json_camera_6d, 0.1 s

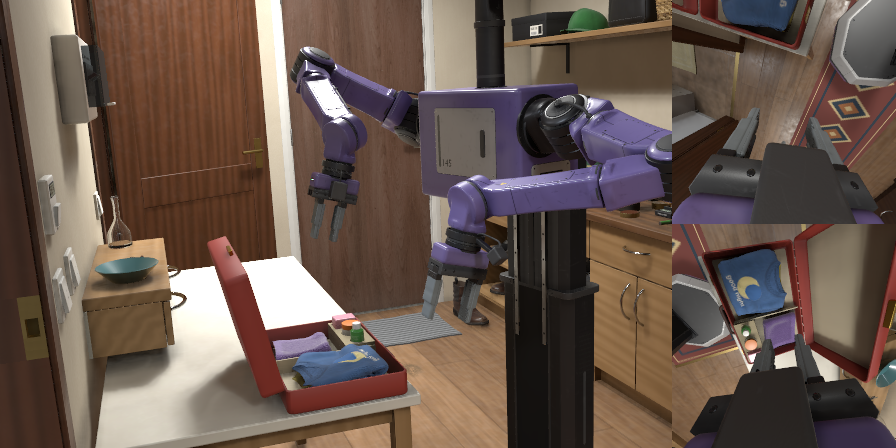R -24 21 1491, -20 97 10, -94 -17 -28, 31. L 201 161 1290, -20 97 15, 91 13 39, 67. Base. Camera 619, -7 -98 -20
{"right": {"position": [-0.024, 0.021, 1.491], "rotation": [0.260, 0.153, -0.953, -0.944, -0.166, -0.284], "gripper": 0.031}, "left": {"position": [0.201, 0.161, 1.290], "rotation": [-0.354, -0.216, 0.910, 0.913, 0.131, 0.387], "gripper": 0.067}, "base": [0.000, 0.000, 0.000]}

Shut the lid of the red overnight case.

{"right": {"position": [-0.074, -0.004, 1.475], "rotation": [0.260, 0.173, -0.950, -0.957, -0.081, -0.277], "gripper": 0.031}, "left": {"position": [0.224, 0.158, 1.265], "rotation": [-0.404, -0.197, 0.893, 0.902, 0.075, 0.425], "gripper": 0.067}, "base": [0.000, 0.000, 0.000]}
